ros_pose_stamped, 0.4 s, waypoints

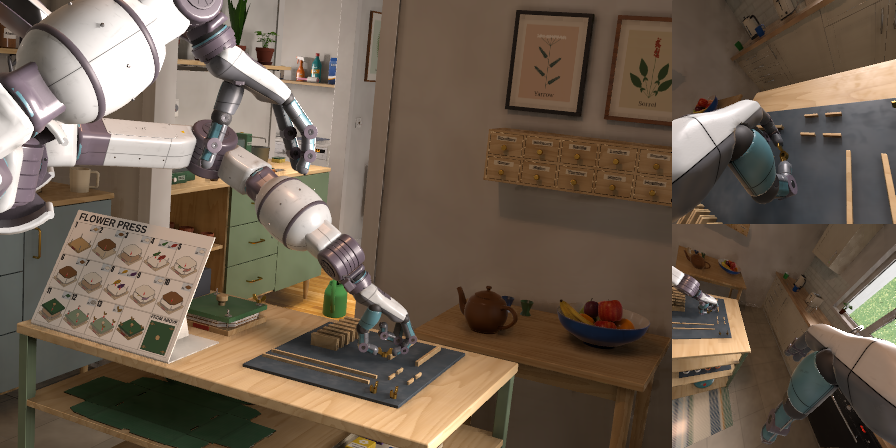R 393 -515 532, 1 -1 -100, 100 0 1, 119, tips 21 -14 152, 30 130 154, 6 130 155. L 860 -16 30, 0 0 -100, -99 17 0, 16, tips 25 -32 133, 26 -83 135, 9 -54 80. Base. Camera 69 -1783 687, 34 92 -18, 94 -33 8
right_pose: {position: {x: 0.3934, y: -0.5149, z: 0.5321}, orientation: {x: 0.707, y: 0.707, z: 0.000, w: 0.006}}
right_gripper: {position: 0.1190}
right_thumb: {thumb_x: 0.0213, thumb_y: -0.0136, thumb_z: 0.1519}
right_index: {index_x: 0.0299, index_y: 0.1296, index_z: 0.1536}
right_middle: {middle_x: 0.0058, middle_y: 0.1303, middle_z: 0.1545}
left_pose: {position: {x: 0.8599, y: -0.0164, z: 0.0300}, orientation: {x: -0.644, y: 0.765, z: -0.001, w: 0.002}}
left_gripper: {position: 0.0163}
left_thumb: {thumb_x: 0.0250, thumb_y: -0.0319, thumb_z: 0.1330}
left_index: {index_x: 0.0255, index_y: -0.0831, index_z: 0.1352}
left_middle: {middle_x: 0.0090, middle_y: -0.0541, middle_z: 0.0805}
base: {forward: 0.0000, left: 0.0000, turn_left: 0.000}

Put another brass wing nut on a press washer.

right_pose: {position: {x: 0.3926, y: -0.5141, z: 0.5323}, orientation: {x: 0.707, y: 0.707, z: 0.000, w: 0.007}}
right_thumb: {thumb_x: 0.0212, thumb_y: -0.0135, thumb_z: 0.1519}
right_index: {index_x: 0.0300, index_y: 0.1295, index_z: 0.1536}
right_middle: {middle_x: 0.0057, middle_y: 0.1302, middle_z: 0.1545}
left_pose: {position: {x: 0.8194, y: 0.0498, z: 0.0671}, orientation: {x: -0.593, y: 0.805, z: -0.002, w: -0.001}}
left_gripper: {position: 0.0014}
left_thumb: {thumb_x: 0.0253, thumb_y: -0.0370, thumb_z: 0.1311}
left_index: {index_x: 0.0266, index_y: -0.0751, index_z: 0.1322}
left_middle: {middle_x: 0.0089, middle_y: -0.0551, middle_z: 0.0785}
base: {forward: 0.0000, left: 0.0001, turn_left: 0.000}
